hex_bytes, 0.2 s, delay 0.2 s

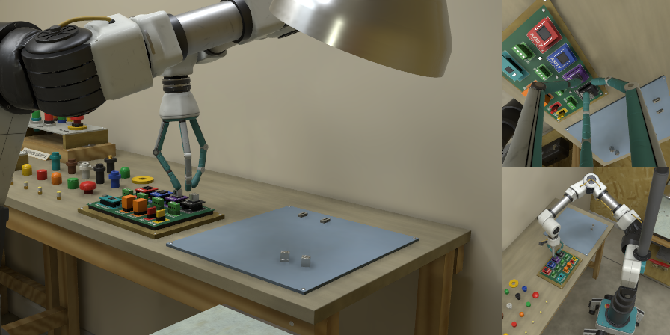R -136 357 1416, 9 100 -2, 96 -9 -26, 26, tips 0 -19 200, 17 9 199, -17 10 199. Base. Camera 418, 0 22 98, 100 -2 0

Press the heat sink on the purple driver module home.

71892E7698207F68F0CFE800800800800800800800800800800800800
